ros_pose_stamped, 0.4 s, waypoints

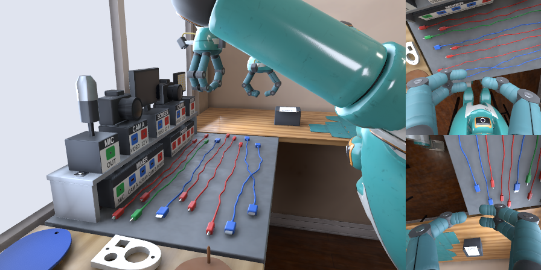R 491 -295 195, -1 -17 -98, 99 11 -2, 19, tips 0 -20 129, 12 17 130, -12 17 130. L 498 67 253, 0 0 -100, 0 -100 0, 23, tips 0 22 129, 12 -18 131, -12 -18 130. Base. Camera 138 698 346, 50 -83 -27, -86 -51 -1
right_pose: {position: {x: 0.4914, y: -0.2947, z: 0.1949}, orientation: {x: 0.664, y: 0.743, z: -0.067, w: 0.056}}
right_gripper: {position: 0.0194}
right_thumb: {thumb_x: 0.0000, thumb_y: -0.0196, thumb_z: 0.1287}
right_index: {index_x: 0.0115, index_y: 0.0169, index_z: 0.1299}
right_middle: {middle_x: -0.0115, middle_y: 0.0169, middle_z: 0.1299}
left_pose: {position: {x: 0.4978, y: 0.0672, z: 0.2534}, orientation: {x: -1.000, y: 0.000, z: 0.000, w: 0.000}}
left_gripper: {position: 0.0229}
left_thumb: {thumb_x: 0.0000, thumb_y: 0.0221, thumb_z: 0.1291}
left_index: {index_x: 0.0115, index_y: -0.0181, index_z: 0.1306}
left_middle: {middle_x: -0.0115, middle_y: -0.0177, middle_z: 0.1301}
base: {forward: 0.0000, left: 0.0000, turn_left: 0.000}

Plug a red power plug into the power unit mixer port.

right_pose: {position: {x: 0.4969, y: -0.3032, z: 0.1898}, orientation: {x: 0.702, y: 0.706, z: -0.069, w: 0.066}}
right_gripper: {position: 0.0219}
right_thumb: {thumb_x: 0.0000, thumb_y: -0.0196, thumb_z: 0.1297}
right_index: {index_x: 0.0115, index_y: 0.0189, index_z: 0.1307}
right_middle: {middle_x: -0.0115, middle_y: 0.0189, middle_z: 0.1307}
left_pose: {position: {x: 0.4977, y: 0.0673, z: 0.2535}, orientation: {x: -1.000, y: 0.000, z: 0.000, w: 0.000}}
left_gripper: {position: 0.0208}
left_thumb: {thumb_x: 0.0000, thumb_y: 0.0192, thumb_z: 0.1294}
left_index: {index_x: 0.0115, index_y: -0.0191, index_z: 0.1306}
left_middle: {middle_x: -0.0115, middle_y: -0.0187, middle_z: 0.1301}
